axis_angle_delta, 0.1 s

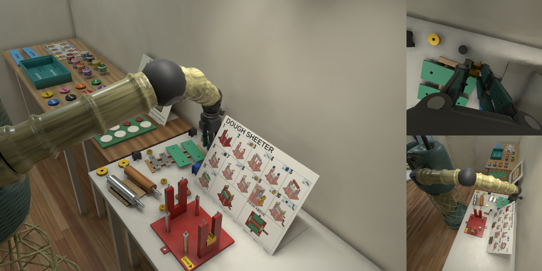R 876 119 69, 4 1 -100, 15 -99 0, 23. Base. Camera 342 -882 913, 36 73 -58, 91 -42 3

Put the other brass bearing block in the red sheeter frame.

position: -4.4 -1.3 2.5; rotation: 0.20 0.60 0.77 0.6; gripper: 1.0
base: 0.0 0.0 0.0
